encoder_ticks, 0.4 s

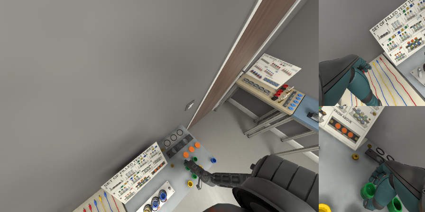R joints -34 34 -38 81 -74 -27 116, 124 -279 30, 0 0 -100, 100 0 0, 48, tips 15 16 124, 23 78 126, 6 78 125, -10 41 66. L joints -13 87 -87 124 -62 -56 134, 82 368 243, 0 0 -100, -100 2 0, 96, tips 15 12 123, 21 -106 124, 4 -106 125, -13 -107 122. Torso joints 706. Base. Camera 217 -43 1058, 45 -34 -83, -60 -80 0
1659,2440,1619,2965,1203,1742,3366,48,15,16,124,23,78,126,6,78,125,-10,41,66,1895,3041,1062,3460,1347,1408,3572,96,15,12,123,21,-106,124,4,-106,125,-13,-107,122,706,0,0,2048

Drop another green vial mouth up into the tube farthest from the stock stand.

1671,2430,1616,2940,1182,1748,3386,21,15,23,124,23,69,126,6,69,125,-10,41,66,1895,3041,1062,3460,1347,1408,3572,96,15,12,123,21,-106,124,4,-106,125,-13,-107,122,706,0,0,2048
